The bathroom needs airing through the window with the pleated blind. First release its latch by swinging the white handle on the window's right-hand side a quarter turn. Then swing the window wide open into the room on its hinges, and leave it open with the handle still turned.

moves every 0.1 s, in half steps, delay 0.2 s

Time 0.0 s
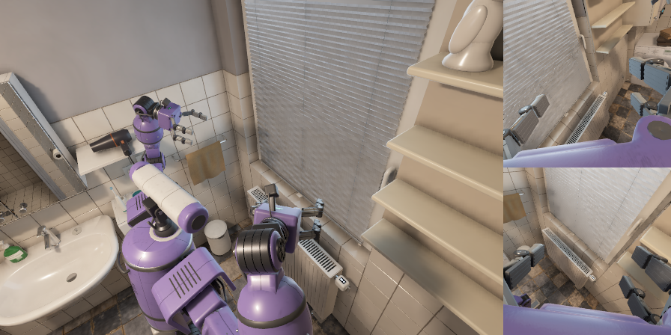C538 R518625366528552581595498468128e506664271 L439625480590535475472503404128e361684507

hold
R498496498e506498506 L498496498
R496488496e517498513 L496488496e506494502
R498486498e521498517 L498488500
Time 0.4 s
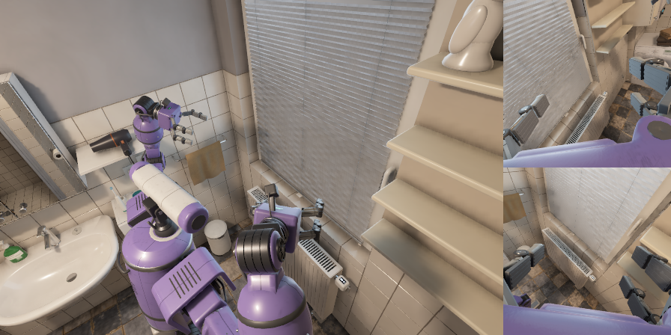C538 R518625366528552581595498468128e507664271 L438625480590535475472503404128e360684507

R504498504e519502515 L504498504
R506504506e513506509
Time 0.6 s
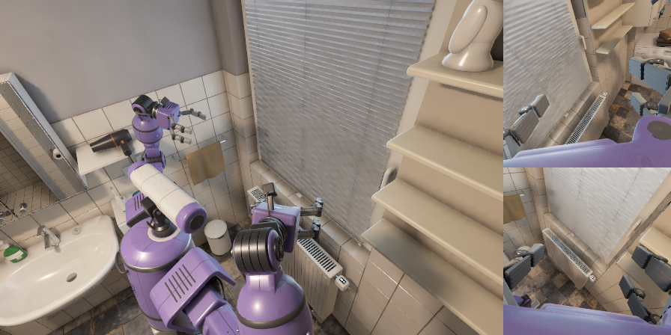C538 R517623366529551581595498468128e509664273 L438623479590535475472504404128e361682507

L502502502
hold
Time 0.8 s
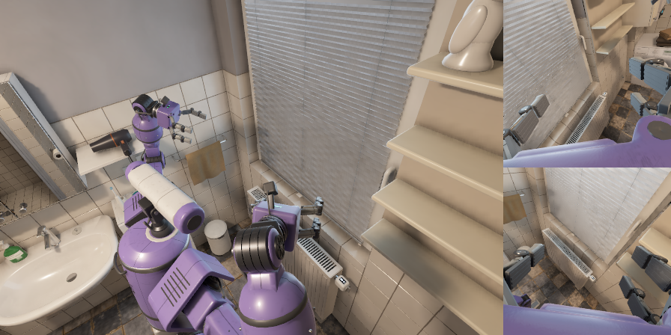C538 R518624366528551581595498468128e510665274 L439624480590535475472503404128e361683507

hold
hold
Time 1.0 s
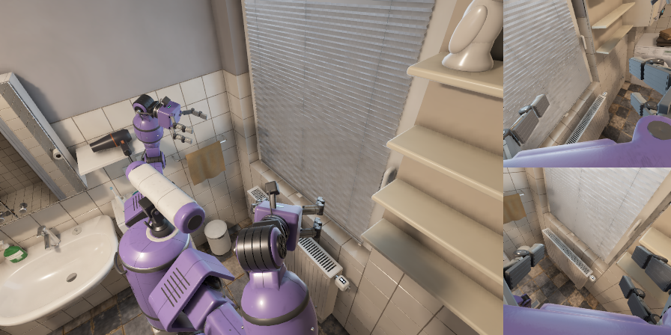C538 R518624366528552581595498468128e510665275 L439624480590535475472503404128e361683507

hold
hold
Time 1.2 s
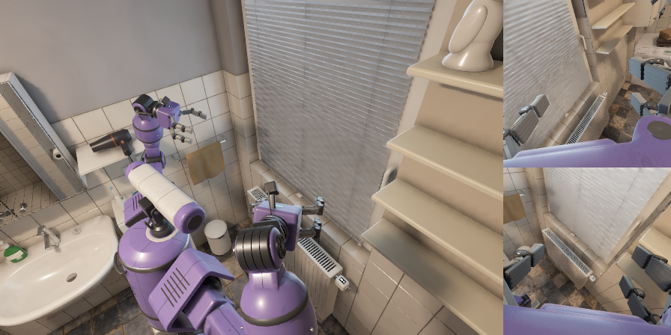C538 R518624366528552581595498468128e510665275 L438624480590535475472503404128e361683507

R514518503500494502460 L521510515494498498460
R529538508502488502460 L542520527488496495460e518534505
R545558513502484504460 L566532532486494493460e522548505
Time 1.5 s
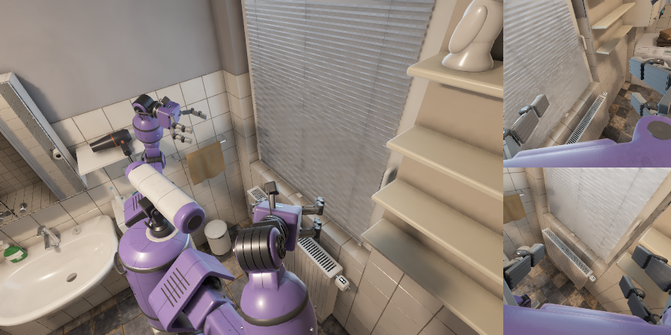C538 R518624366528551581595498468128e511666275 L439624480590535475472503404128e361684507

R551568515504480504500 L584538527483492491500e516546501
R551578517504480504500 L593542516485490491500e512540499
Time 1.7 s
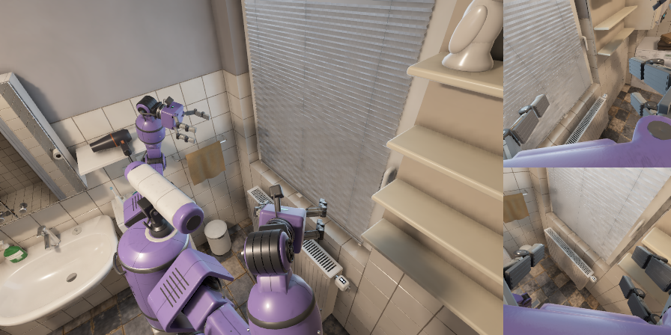C538 R524631368521551583597500475127e514674276 L447628485592530475475497403128e364689508

R549584517506482502460 L596544504488488493460
R545584517506482500460 L596542492490486493460
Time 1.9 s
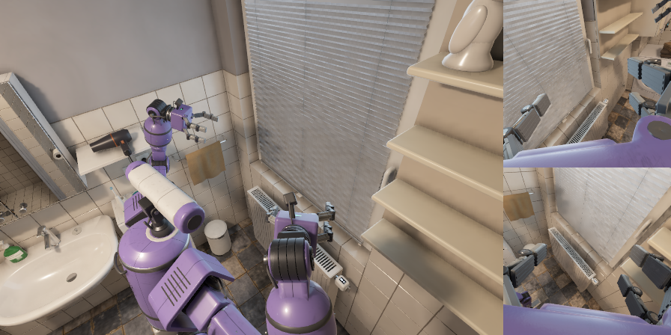C538 R528638369515550585598502481108e517685279 L455632487593527476477493403112e365693508

R543588517506482502460 L597544484492484495466
R541588519506484502460 L599542478494484494500
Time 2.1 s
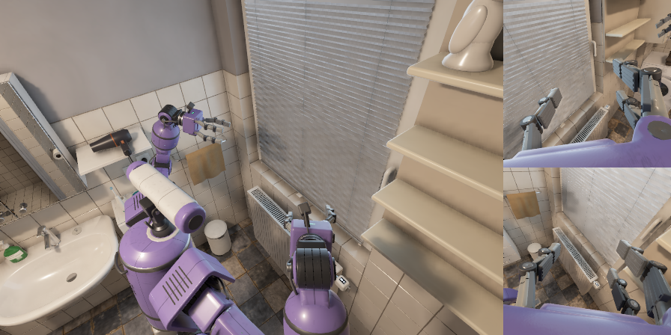C538 R535649372507547588600502490088e517695282 L468637486595524481483488402088e366694508

R539590520506486500460 L598540472496484496500e513470509
R535592518504486498460 L594540466496484496500e523454511
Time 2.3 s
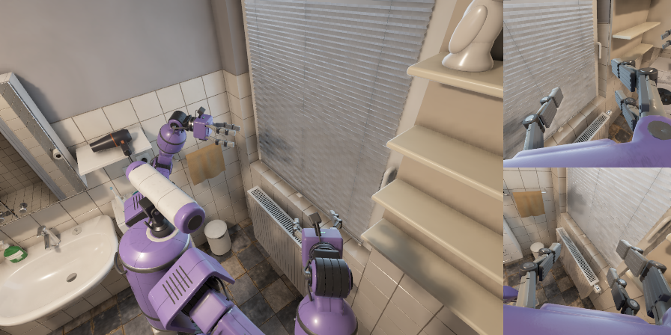C538 R538657373502546589600503496085e517705285 L476641484596522485487486402083e366692508

R531594518504488498460 L592540462498484496500e539450514
R527596518504490498460 L592540460498484498500e573466519
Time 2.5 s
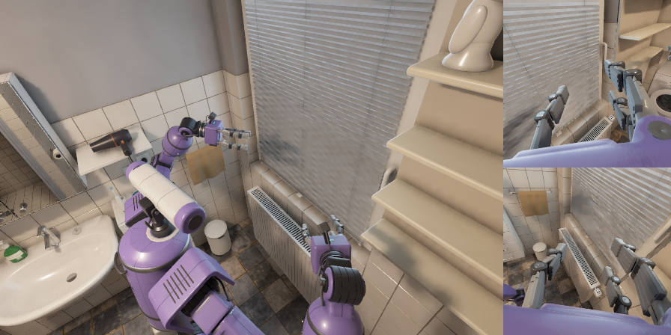C538 R543669376496543590600502503047e515714288 L490647480597521492495484401053e369687509

R525594518504490496460 L592538458500484498500e611494519
R523596519502490496500 L591536454500484498500
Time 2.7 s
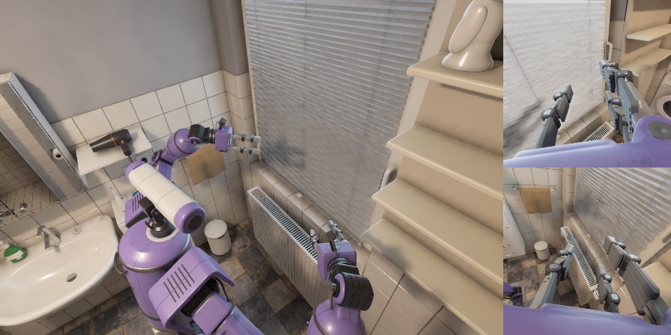C538 R546677378494542591600502506032e513723290 L498650477598521496499484401053e377683512

R521596517500492496500 L593534452500484498500
R519598515498492496500 L593534450502484500500
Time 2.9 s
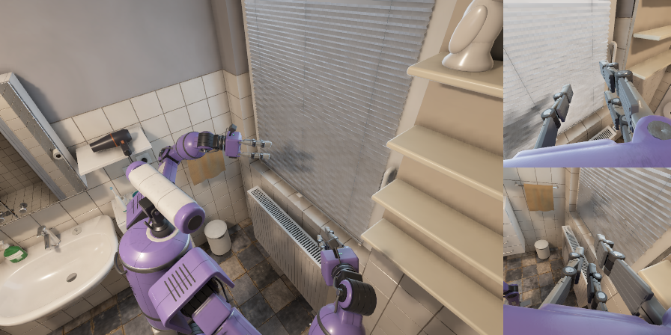C538 R549690380490541591599499511000e510729293 L510655471598520503507484402053e392685513

R515598513498492496500 L591532448504484500500
R511600511498492494500 L591530448504484500500
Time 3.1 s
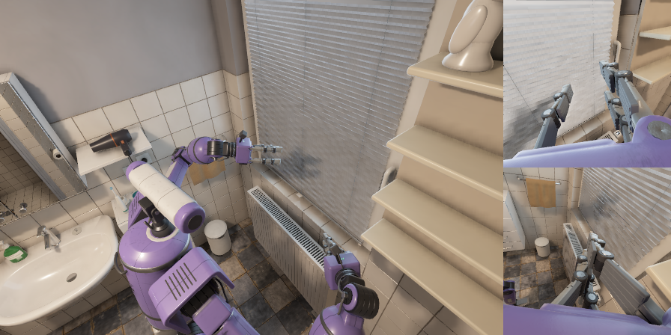C538 R551699382488541590599499514000e507734294 L518658467598520508511484402053e409688512

R507600510496492494500 L591530448504484500500e627514454
R506600508494492494500e477530514 L591530448506486500500e615510449
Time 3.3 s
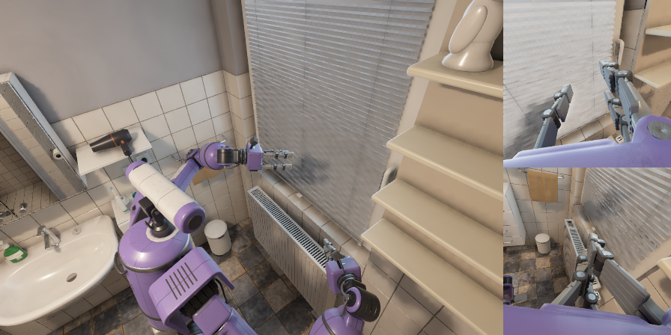C538 R552712384485542589598496518000e504738295 L531663460597520515518486403053e424691508

R502600506492492497500e481526511 L591528450508488497500e605510443
R498596504490490497500e482520507 L587528452508490497500e589496448
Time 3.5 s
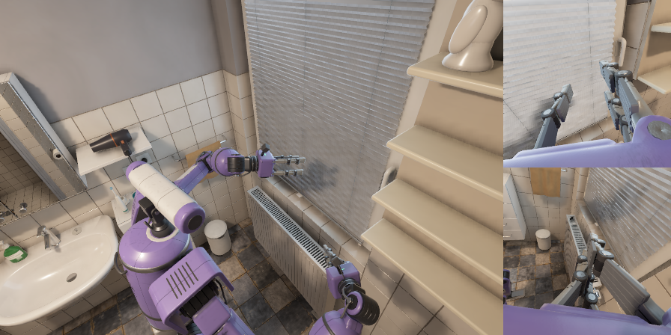C538 R553723384483544588598494521000e501742297 L541666454596519521523488403053e437691502

R498584500490490497500e486514505 L581520453506492498500e564424468
R496584496490492497500 L581518455508494497500e548350475
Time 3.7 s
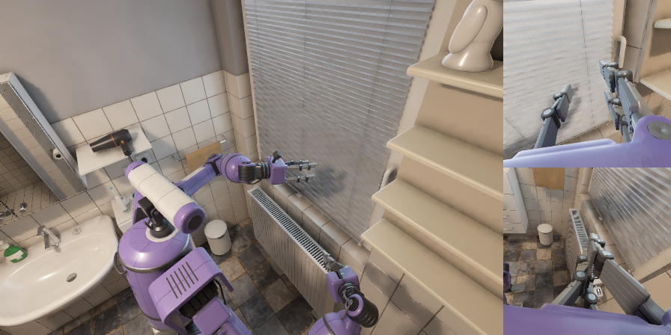C538 R553732385481547586597495524000e499744298 L549669450595518524526490404053e447692497

R492590495490490497500 L584516461510494495500e545328459
R491594491488488497500 L590516462508496495500e550340433
